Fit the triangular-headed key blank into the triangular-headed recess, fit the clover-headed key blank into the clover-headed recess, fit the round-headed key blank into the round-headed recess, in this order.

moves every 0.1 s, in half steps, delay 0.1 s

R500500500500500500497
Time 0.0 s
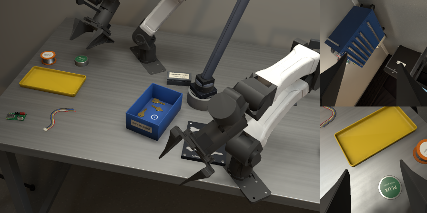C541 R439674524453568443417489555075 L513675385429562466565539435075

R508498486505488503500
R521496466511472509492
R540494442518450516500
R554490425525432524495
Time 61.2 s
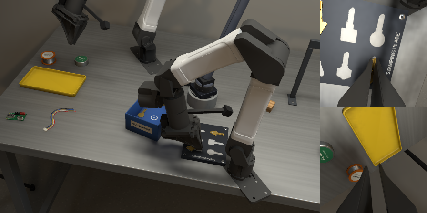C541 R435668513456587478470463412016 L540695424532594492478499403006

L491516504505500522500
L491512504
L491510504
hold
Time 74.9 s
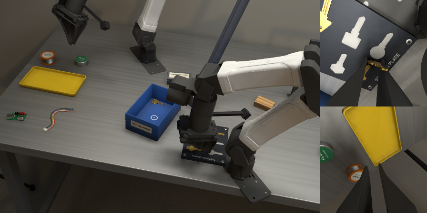C541 R435668513456587478470463412016 L545696423503600497510496401020

L479504497
L487514499
L499516502
L516514500
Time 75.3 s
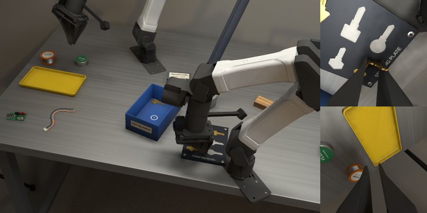C541 R435668513456587478470463412016 L542696422503600497510497401020

L522518502
L522516502498500499500
L522516502
L523518505
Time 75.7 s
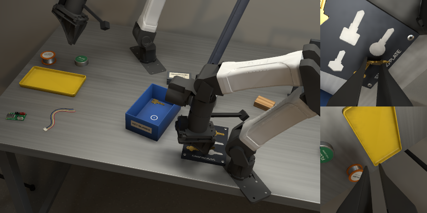C541 R435668513456587478470463412016 L543697422499600496510496401020

hold
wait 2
L523520505
L523522505
L523522505
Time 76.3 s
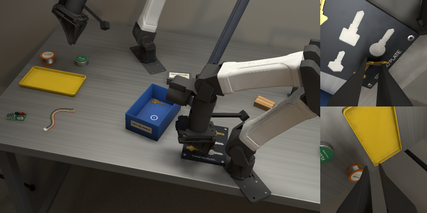C541 R435668513456587478470463412016 L543698422499600495509495401021

hold
L520516505
L517512503503498490508
L515510502
L512508507
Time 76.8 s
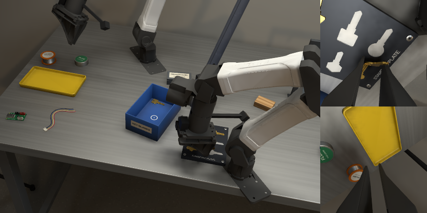C541 R435668513456587478470463412016 L544698422500600495510495401028

hold
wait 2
L512512507
L512516507504498493497
hold
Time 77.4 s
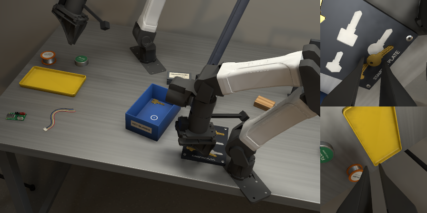C541 R435668513456587478470463412016 L544698422500600495510495401028

L511514504503498495497
hold
L514516504502498492497
hold
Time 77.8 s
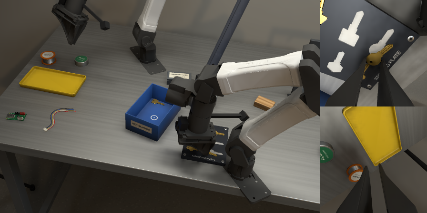C541 R435668513456587478470463412016 L543698422500600495510495401022

L512514503503498495497
hold
L514516504
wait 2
L510502503
L510490503501496494500
L514488504502484497500
L511488504504470505500
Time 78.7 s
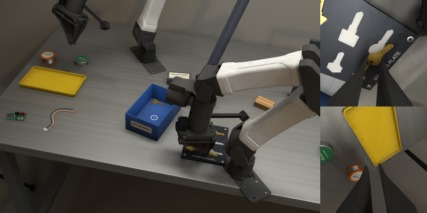C541 R435668513456587478470463412016 L544697422501600495510495401020

L503492507504474509500
hold
L508502502501494498500
L509502501
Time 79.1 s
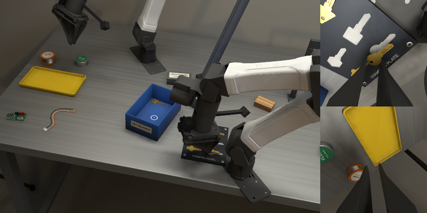C541 R435668513456587478470463412016 L545696423498600496523497403020

hold
hold
L505502503501490498500
L502504504501482498500
L503508502501482498500
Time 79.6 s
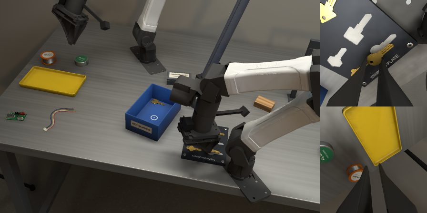C541 R435668513456587478470463412016 L545696423498600496526497403020

L503512499
L503514499
L502512501
hold
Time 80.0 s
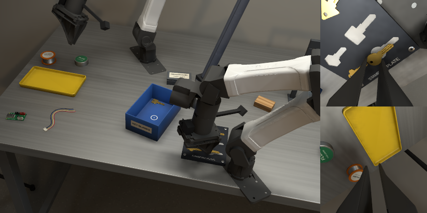C541 R435668513456587478470463412016 L545697423498600496532497405020

hold
L502506501
hold
hold
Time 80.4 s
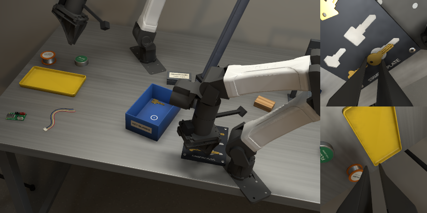C541 R435668513456587478470463412016 L545698423498600496532497405020

hold
L502504501503494499500
L502506501
L502508501
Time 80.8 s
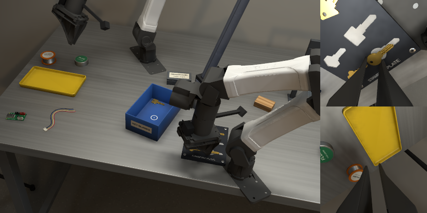C541 R435668513456587478470463412016 L545698423499600497534497406020

L502508501500498500500
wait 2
L503508502500496500500
L502508504500494500500
hold
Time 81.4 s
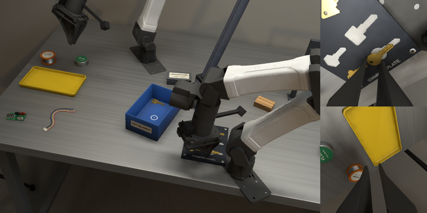C541 R435668513456587478470463412016 L545698423499600497535497406020

L502508501
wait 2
L502508501500504500500
L502508501500508500500
L502508501500508500500
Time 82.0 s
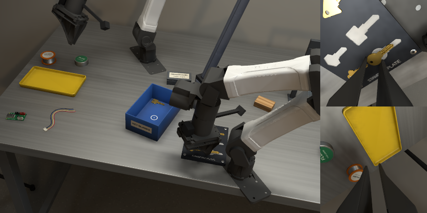C541 R435668513456587478470463412016 L545698423498600497535497406020

hold
hold
L502508501501506498500
L502508501501510498500
